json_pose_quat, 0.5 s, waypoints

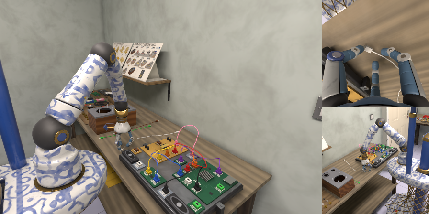R 407 232 28, -1 -1 -100, 82 57 -1, 43, tips 0 -39 146, 21 12 148, -22 13 148. Base. Camera 17 -637 588, 57 75 -33, 80 -60 2
{"arm": {"position": [0.407, 0.232, 0.028], "rotation": [0.003, -0.462, -0.887, 0.005], "gripper": 0.043, "thumb": [0.000, -0.039, 0.146], "index": [0.021, 0.012, 0.148], "middle": [-0.022, 0.013, 0.148]}, "base": [0.000, 0.000, 0.000]}

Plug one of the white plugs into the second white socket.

{"arm": {"position": [0.408, 0.233, 0.015], "rotation": [0.005, -0.467, -0.884, 0.004], "gripper": 0.025, "index": [0.008, 0.004, 0.147], "middle": [-0.011, 0.006, 0.147]}}
